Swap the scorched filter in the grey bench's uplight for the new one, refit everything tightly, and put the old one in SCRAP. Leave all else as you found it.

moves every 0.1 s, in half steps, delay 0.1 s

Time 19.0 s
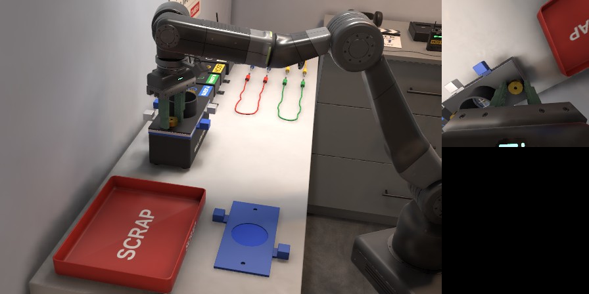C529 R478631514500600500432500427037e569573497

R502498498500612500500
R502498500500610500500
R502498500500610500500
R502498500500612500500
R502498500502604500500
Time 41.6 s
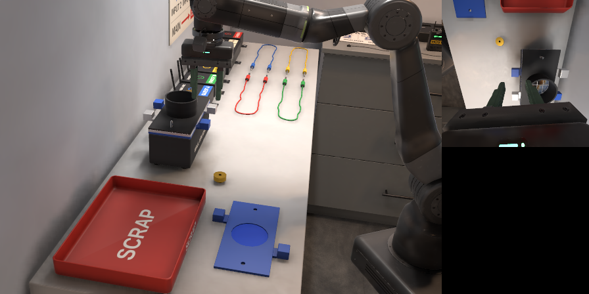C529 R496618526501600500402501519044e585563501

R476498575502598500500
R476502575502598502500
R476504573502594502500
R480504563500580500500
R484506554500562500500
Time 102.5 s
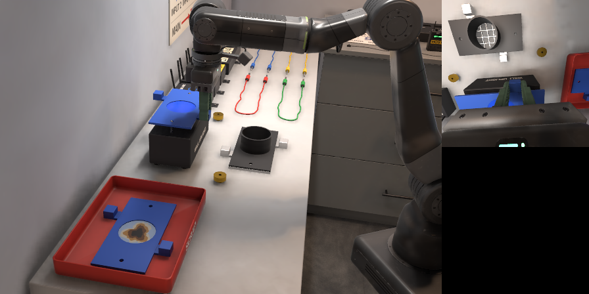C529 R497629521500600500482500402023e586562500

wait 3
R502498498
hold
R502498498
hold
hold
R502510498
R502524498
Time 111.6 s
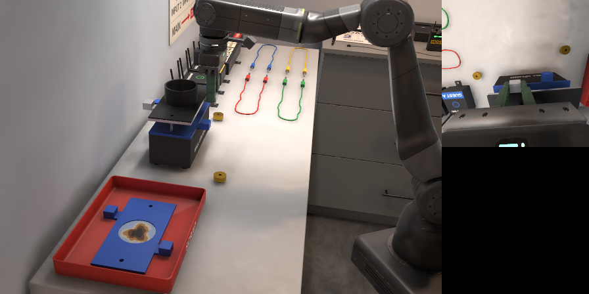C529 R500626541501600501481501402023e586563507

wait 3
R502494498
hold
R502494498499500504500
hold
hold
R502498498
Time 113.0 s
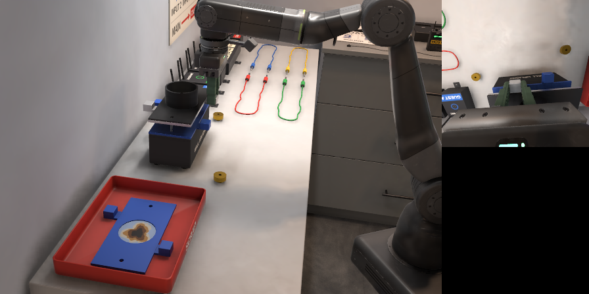C529 R501628541500600500480500402023e586562507

hold
R502498498
hold
hold
R502502498
R502510498
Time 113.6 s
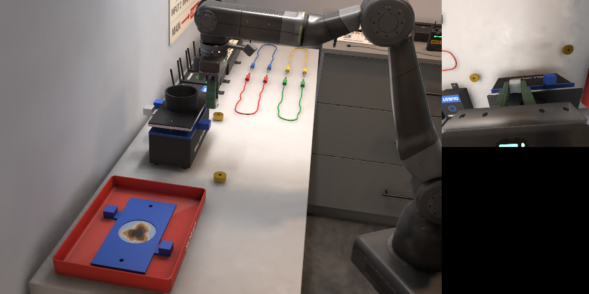C529 R501631541500600500480500402023e586562507

R502514498
R502510500
R502504500
hold
R502496498
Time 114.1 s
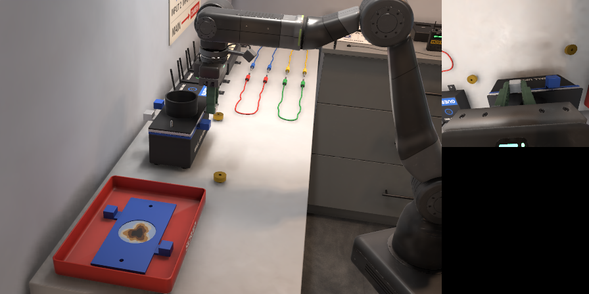C529 R501634541500600500480500402023e586563507

hold
R502498498500500500521
hold
hold
hold
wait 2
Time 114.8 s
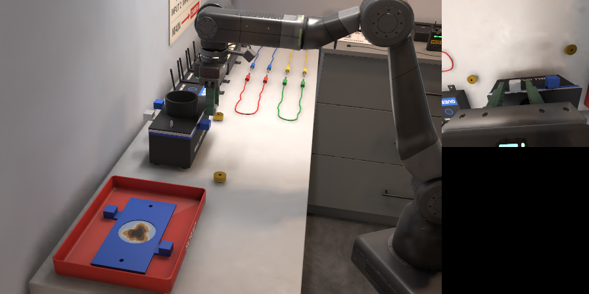C529 R501634541500600500480500402044e586563507

R502498500
R502488500
R502476502502498500500
R505464515502492500500
R507460534500480500500
R510474566498458500500
R514494589500438500500
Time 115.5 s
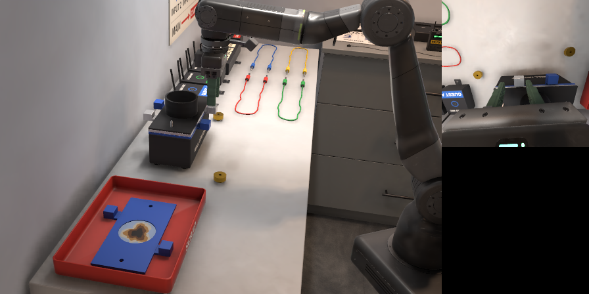C529 R501627544500600500487500401044e586563508

R515512599500428500500
R514526597500426500500
R512546586500426500500
R511562572502426500500
R510572549502428500500
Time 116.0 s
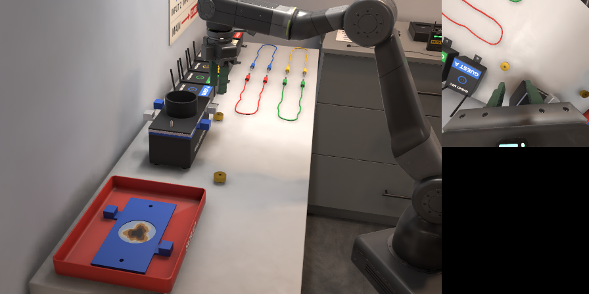C529 R504632569500600499550499413044e582567519

R506572528500434500500
R504554511500456502500
R503534503502480502500
R504512499502494500500
R502502498
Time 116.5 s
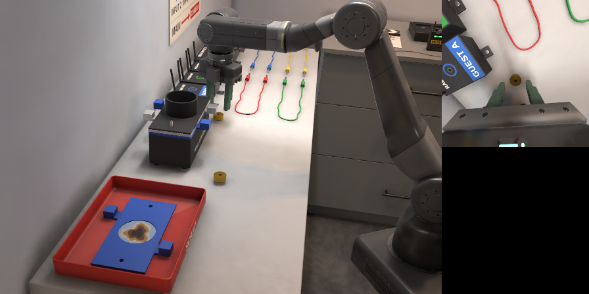C529 R505649577500600500584500446044e579570524

hold
hold
R500504498
R500514498
R502524500
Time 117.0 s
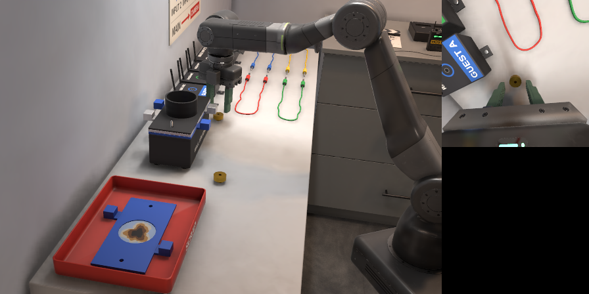C529 R505650577500600500584500446044e578570524

R502528500
R502526498
R502518498
hold
R502500498
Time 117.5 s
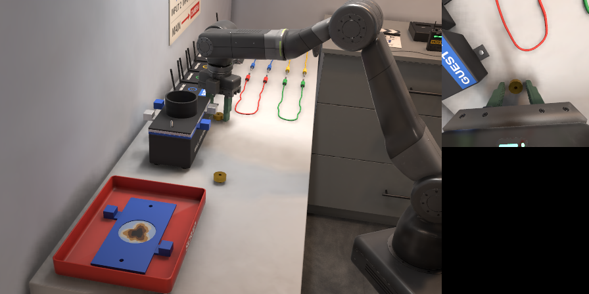C529 R505657577500600500584500446044e577571524

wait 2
R502498498500500500460
R502498498500500500460
R502498500500500500460
hold
R502498498500500502468
hold
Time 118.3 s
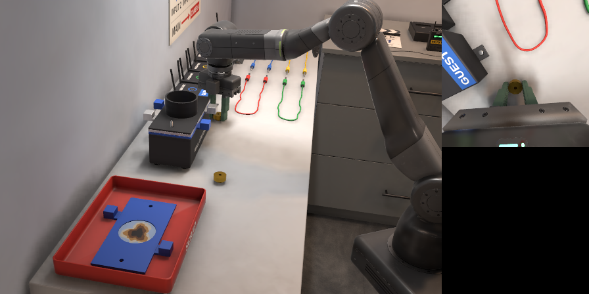C529 R505657577501600500584500446028e577571525

R502496498500500500500
R502486500
R502474498500498500500
R502458498500492500500
R500444498500480500500
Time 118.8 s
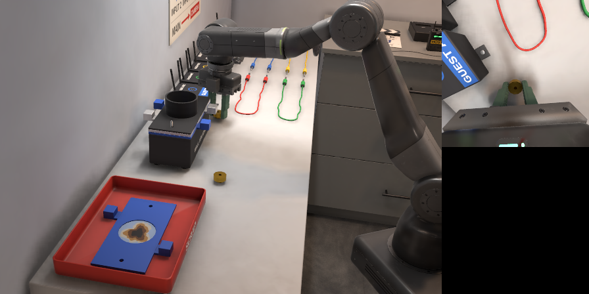C529 R505654577500600500585500447028e578571524

R497424493500448500500
R492408488500416500500
R482404478500402500500
R473412465500400500500
R458432448500398500500
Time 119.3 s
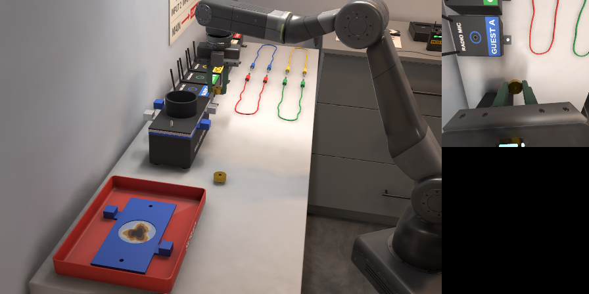C529 R503634574500600500600500500028e579569522

R446456435500398502500
R443486432500402502500
R449506440500410500500
R465512456500438500500
R479510473498470500500
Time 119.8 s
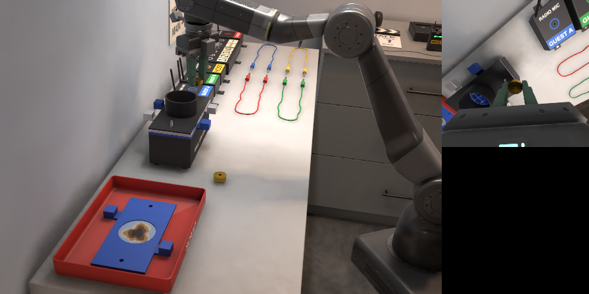C529 R489625559500600501560499580028e571573516

R492504488498490502500
R499500496
hold
hold
R502502500
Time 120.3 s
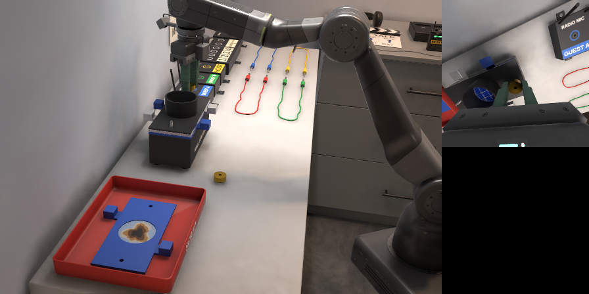C529 R486626555500600500549500587028e569574515

R504504501
R504506501
R502506498
R502508498
R502506498
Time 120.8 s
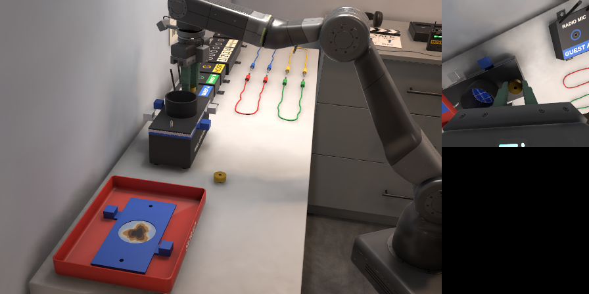C529 R486628555500600500549500587028e569574515

hold
hold
hold
R502504498
R502508500
R502508500
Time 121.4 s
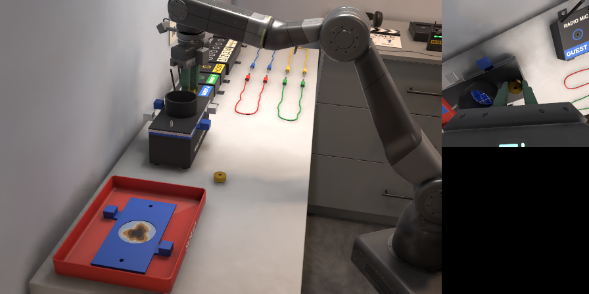C529 R486630555500600500549500587028e570574515

R502504498502508500500
R502500498500546500500
R502500498500588500500
R502500498500608500500
R502500498500610500500
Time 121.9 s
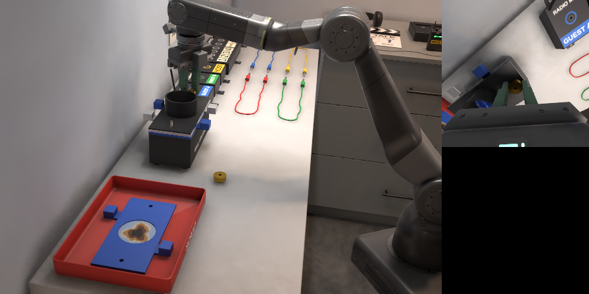C529 R486631555500600500575500566028e570574515

R502500498500610500500
R502500498500610500500
R502500498500612500500
R502500498500612500500
R502500498500612500500
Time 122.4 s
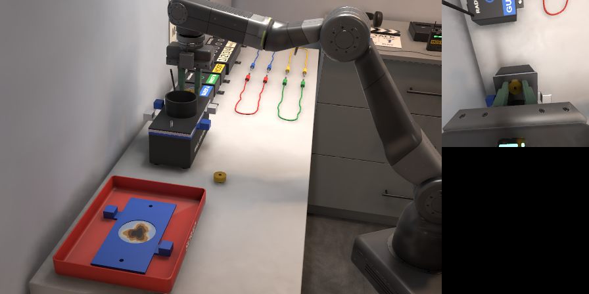C529 R486631555500600500595500468028e570574515

R502500498500610500500
R502500498500610500500
R502500498500612500500
R502500498500612500500
R502500498500610500500
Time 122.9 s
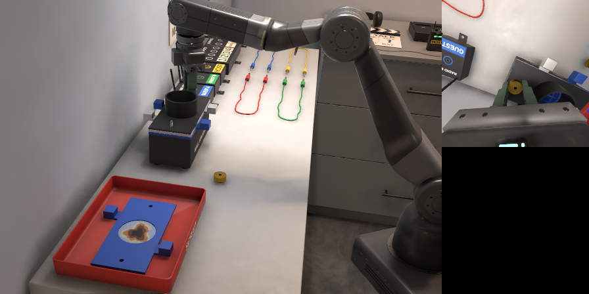C529 R486631555500600500520500402028e570574515

R502500498500610500500
R502500498500612500500
R502500498500612500500
R502500498500612500500
R502500498500612500500
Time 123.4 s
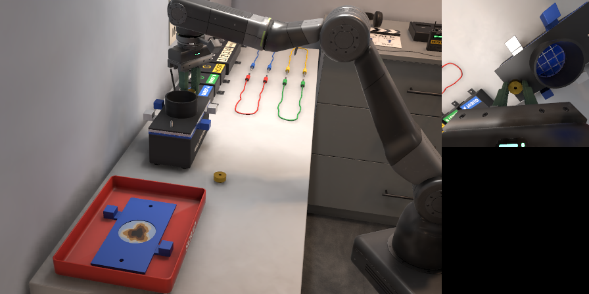C529 R486631555500600500426500433028e569574515

R502500498500610500500
R502500498500610500500
R502500498500612500500
R502500498500612500500
R502500498500610500500
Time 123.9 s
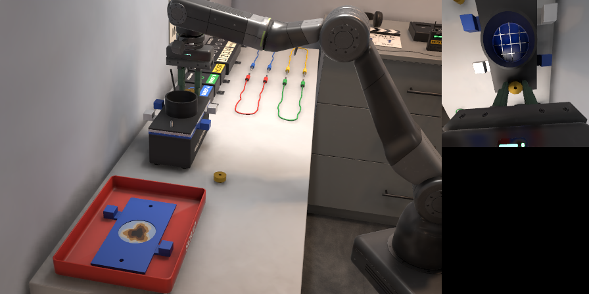C529 R486631555500600500405500531028e569574515

R502500498500610500500
R502500498500612500500
R502500498500612500500
R502500498500604500500
R502500498500564500500
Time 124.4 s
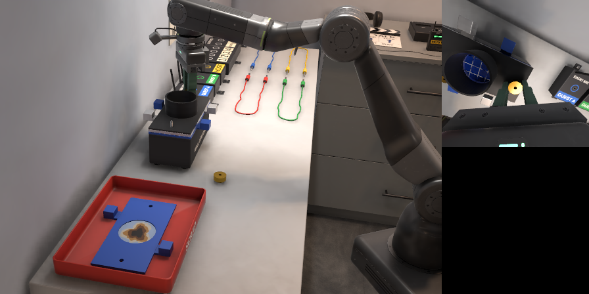C529 R486631555500600500479500598028e569574515

R502500498500522500500
R502500498500504500500
hold
hold
R502500498500498500510
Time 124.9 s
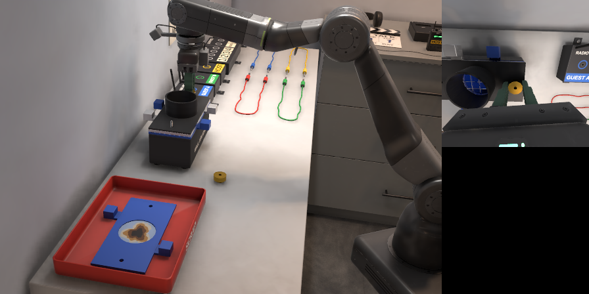C529 R486631555500600500508500600028e569574515

R502500498500498500509
hold
hold
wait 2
R504498501500492500500
R502498500500454500500
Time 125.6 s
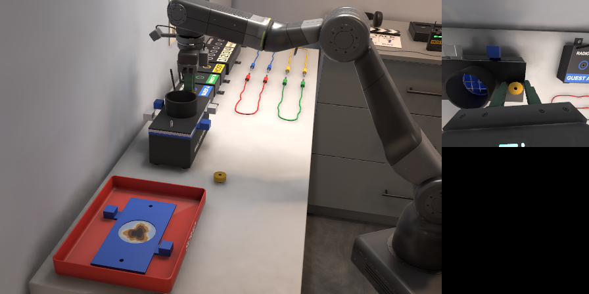C529 R486631555500600500507500600037e569574515

R502498500500412500500
R502498498500394500500
R502496498500390500500
R502496498500388502500
R502498498500388502500
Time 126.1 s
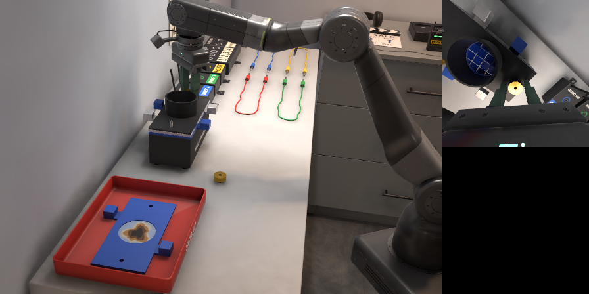C529 R486631555500600500437500578037e569574515

R502498500500390500500
R502498498500390498500
R502498498500388500500
R502498498500388500500
R502498500500388500500
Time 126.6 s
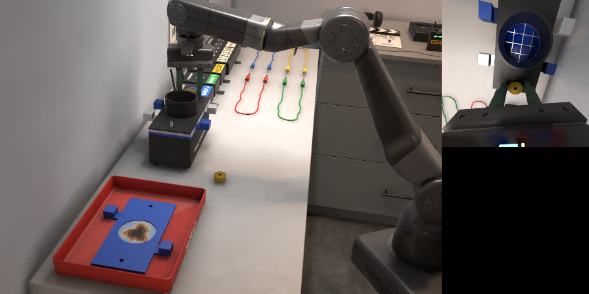C529 R486631555500600500401500485037e569574515

R502498500500390500500
R502498500500390500500
R502498498500388500500
R502498498500388500500
R502498498500390500500
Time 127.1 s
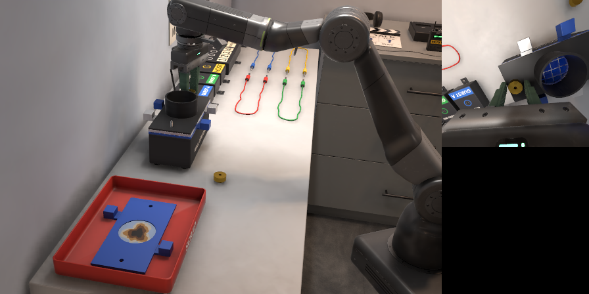C529 R486631555500600500464500407037e569574515

R502498498500390500500
R502498498500388500500
R502498500500388500500
R502498500500390500500
R504498499500390500500
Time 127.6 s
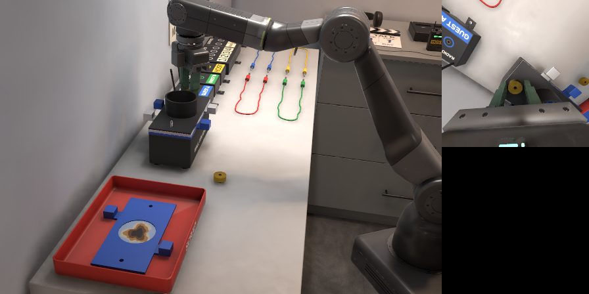C529 R486631555500600500563500422037e569574515

R504498499500388500500
R502498498500388500500
R502498500500396500500
R502498500500436500500
R502498498500478502500
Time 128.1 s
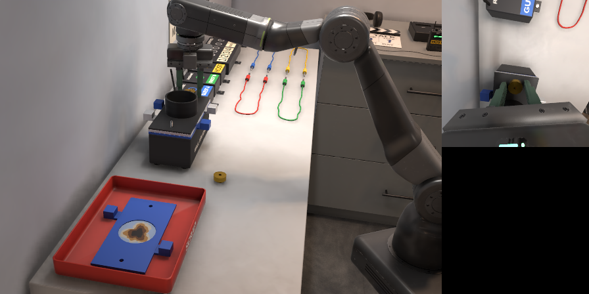C529 R486631555500600500599499513037e569574515

hold
R502498498500500500500
hold
hold
R502498500500500500463
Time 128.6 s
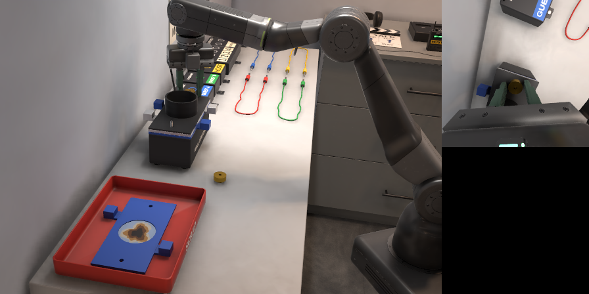C529 R486631555500600500597500523037e569574515

hold
hold
hold
hold
R502498498
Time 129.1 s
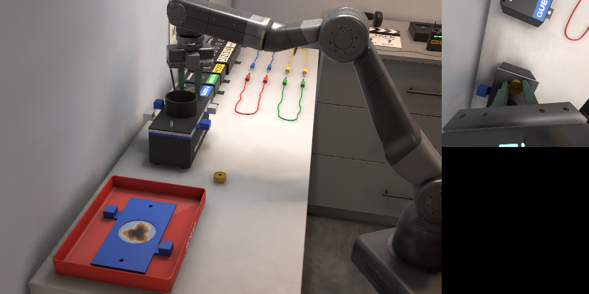C529 R486631555500600500597500523029e569574515

R502498498500508500500
R502498498500546500500
R502498498500588500500
R502498498502608500500
R502498498502610500500
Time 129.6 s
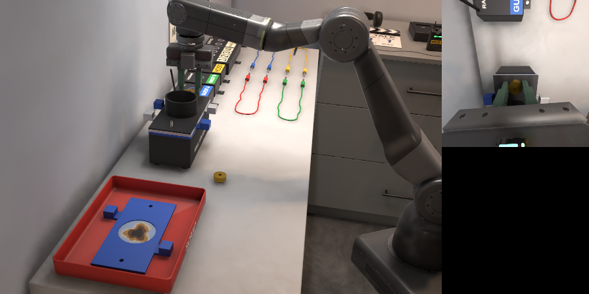C529 R486631555500600500598500479029e569574515

R502498498500610500500
R500498498500612500500
R500498500500612500500
R500498500500612500500
R500498500502612500500
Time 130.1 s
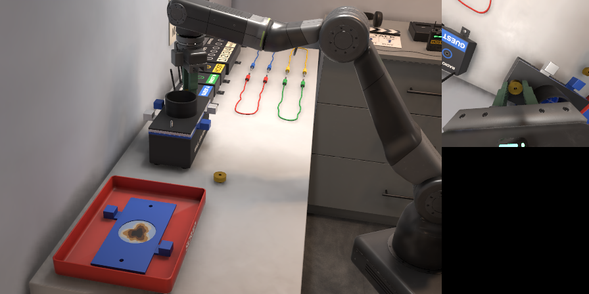C529 R486631555501600500531500405029e569575515

R500498500502610500500
R500498500502610502500
R502498500502612500500
R502498500502612500500
R502498500502612500500
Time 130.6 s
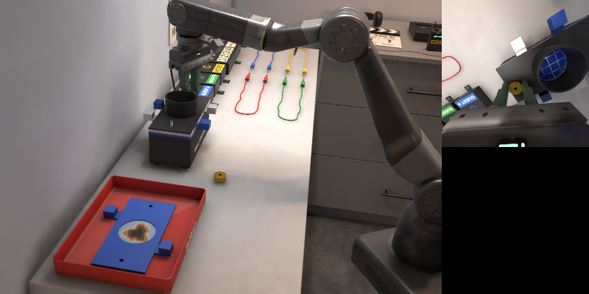C529 R486631555500600500433500426029e569574515

R502498500502612500500
R502498500500610500500
R502498500500610500500
R502498500502612500500
R502498500500612500500
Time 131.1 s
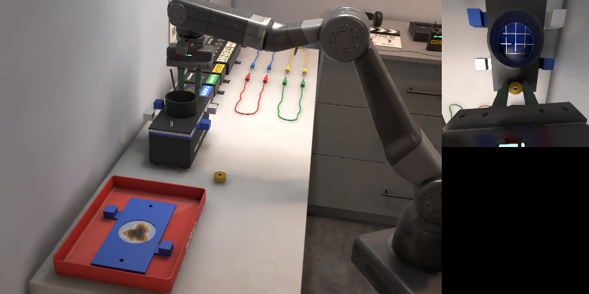C529 R486631555500600500402500520029e569574515

R502498500500612500500
R504498501500612500500
R504498501500610500500
R504498501500610500500
R504498501500604500500
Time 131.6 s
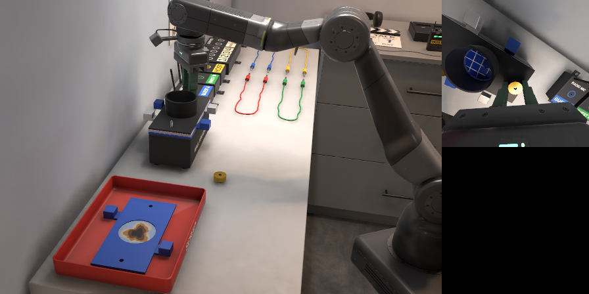C529 R486631555500600500468500595029e570574515

R504498501500566500500
hold
R504498499500504498500
hold
hold
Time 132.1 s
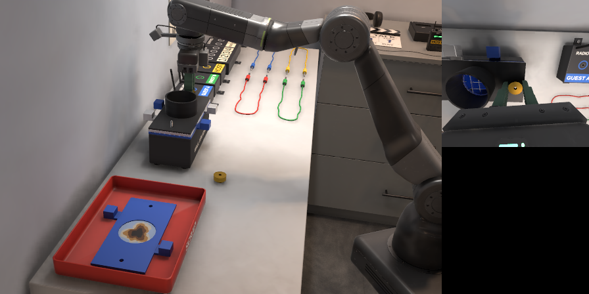C529 R486631555500600500508500600029e570574515

R504498501500498500510
R504498501500498500508
hold
hold
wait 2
R502500498500492500500
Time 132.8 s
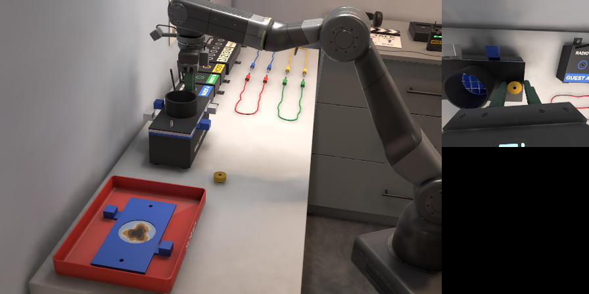C529 R486631556500600500507500600037e570574515

R502498498500454500500
R502498498500412500500
R500498498500392500500
R500498498500390500500
R502498498500390500500
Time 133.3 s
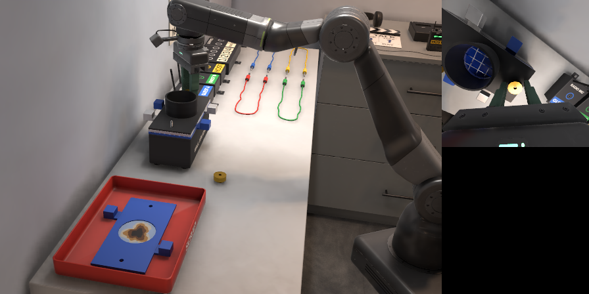C529 R486631555500600500445500584037e569574515

R502498498500388500500
R502498498500388500500
R502498498500390500500
R502498500500390500500
R502498500500388500500
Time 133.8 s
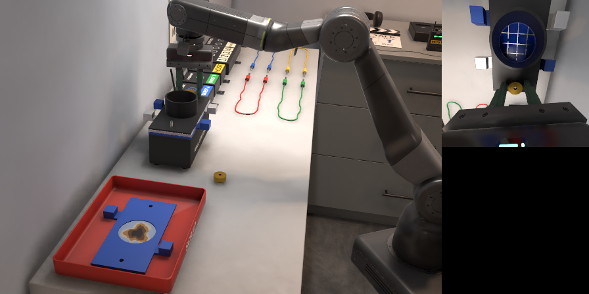C529 R486631555500600500400500495037e569574515

R502498498498388500500
R504498499498390500500
R502498500500390500500
R502498500500388500500
R502498498500388500500
